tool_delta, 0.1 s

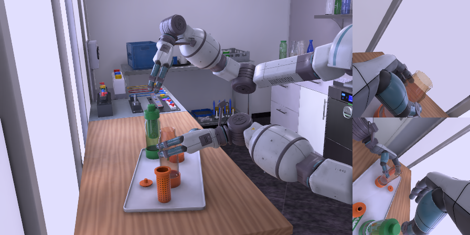R -86 261 1299, -33 94 6, -16 0 -99, 64, tips 21 16 153, 30 100 155, 6 100 154. L -48 425 1082, -78 35 52, 56 3 83, 56, tips 23 -18 153, 31 -94 155, 6 -96 155. Camera 576, -1 29 96, 100 5 0

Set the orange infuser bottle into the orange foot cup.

R499500501500500500501t500499500i500500500m500500500 L481500507500499499485t501463492i499525495m500514497
